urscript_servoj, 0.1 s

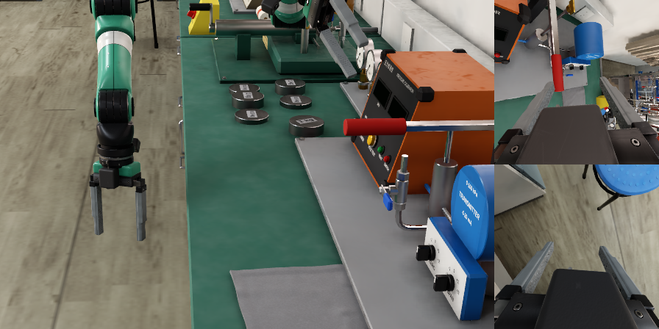R joints 0 33 23 0 -48 26, 402 -197 712, 13 0 -99, -43 -90 -6, 80. L joints -13 26 108 148 89 -80, 518 207 1087, 71 37 -60, 64 -1 76, 80. Torso joints 352. Camera 1690 -106 1419, -91 11 -41, 11 99 2
servoj([-0.0079, 0.5759, 0.4014, -0.0030, -0.8430, 0.4597]) # right
rq_move(0) # right
servoj([-0.2356, 0.4576, 1.8924, 2.5848, 1.5603, -1.3923]) # left
rq_move(0) # left
set_torso([0.352])

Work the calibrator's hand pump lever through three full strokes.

servoj([-0.0080, 0.5475, 0.4730, -0.0032, -0.8857, 0.4599]) # right
servoj([-0.2365, 0.5077, 1.9245, 2.5814, 1.6307, -1.4344]) # left
set_torso([0.327])
